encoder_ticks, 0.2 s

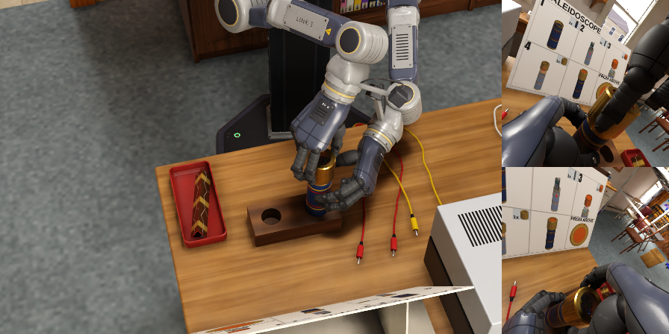R joints -23 47 -20 59 -23 -98 78, 579 -13 170, -1 0 -100, 71 -71 0, 58, tips 15 10 124, 25 83 126, 6 83 125, -9 41 58, -22 41 52. L joints -14 15 9 62 77 -33 -12, 580 -14 97, 17 -91 -37, -98 -18 0, 35, tips 15 -21 124, 24 -70 126, 6 -72 125, -10 -43 56, -22 -42 51. Torso joints 648. Base. Camera 1470 -126 1311, -62 -1 -79, 4 100 -4
1781,2583,1823,2717,1791,927,2939,58,15,10,124,25,83,126,6,83,125,-9,41,58,-22,41,52,1884,2219,2147,2748,2922,1674,1911,35,15,-21,124,24,-70,126,6,-72,125,-10,-43,56,-22,-42,51,648,0,0,2048

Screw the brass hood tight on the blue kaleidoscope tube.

1875,2502,1771,2865,1878,1051,2662,61,15,9,124,24,85,125,6,85,125,-9,40,64,-22,39,57,1885,2219,2147,2746,2923,1673,1909,21,17,-56,112,22,-54,121,6,-54,118,-10,-43,56,-22,-42,51,648,0,0,2048
